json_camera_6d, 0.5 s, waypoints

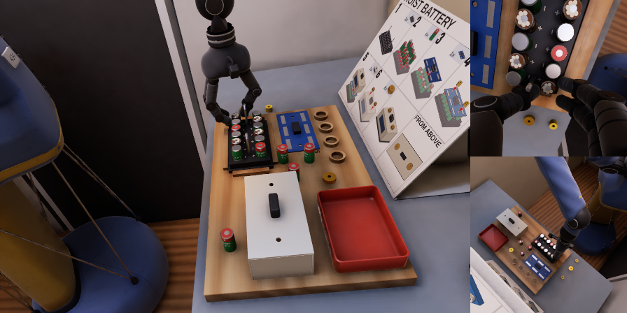R -2 -111 808, 15 76 64, -96 25 -8, 24, tips 0 -24 176, 15 23 179, -15 22 178. Base. Camera 515, -15 -76 -64
{"arm": {"position": [-0.002, -0.111, 0.808], "rotation": [0.219, 0.604, -0.766, -0.965, 0.251, -0.077], "gripper": 0.024, "thumb": [0.000, -0.024, 0.176], "index": [0.015, 0.023, 0.179], "middle": [-0.015, 0.022, 0.178]}, "base": [0.000, 0.000, 0.000]}

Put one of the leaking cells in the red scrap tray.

{"arm": {"position": [-0.002, -0.111, 0.808], "rotation": [0.218, 0.605, -0.766, -0.965, 0.252, -0.076], "gripper": 0.015, "thumb": [0.000, -0.018, 0.175], "index": [0.015, 0.016, 0.177], "middle": [-0.015, 0.018, 0.177]}, "base": [0.000, 0.000, 0.000]}
